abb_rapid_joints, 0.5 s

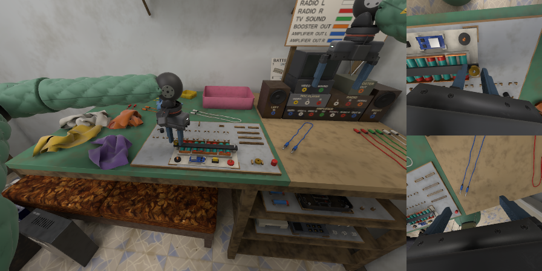R joints 100 52 -70 102 -78 115 -126, 727 -306 1087, 0 0 -100, 0 -100 0, 110. L joints 102 58 -93 129 99 -92 -118, 584 220 879, 0 0 -100, 17 99 0, 32. Torso joints 455. Base. Camera 147 18 1232, 80 17 -57, 21 -98 0
T_ROB_R: MoveAbsJ [99.9,51.8,-70.2,101.8,-77.6,115.3,-126.1], vmax, fine, tool0;
T_ROB_R: g_MoveTo 110.0;
T_ROB_L: MoveAbsJ [102.4,58.0,-92.9,129.5,99.2,-91.5,-118.5], vmax, fine, tool0;
T_ROB_L: g_MoveTo 31.8;
Set_torso [455.1];
Set_base [0.0,0.0,0.0];

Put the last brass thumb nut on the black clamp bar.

T_ROB_L: MoveAbsJ [105.0,54.4,-92.8,128.7,102.1,-91.7,-104.3], vmax, fine, tool0;
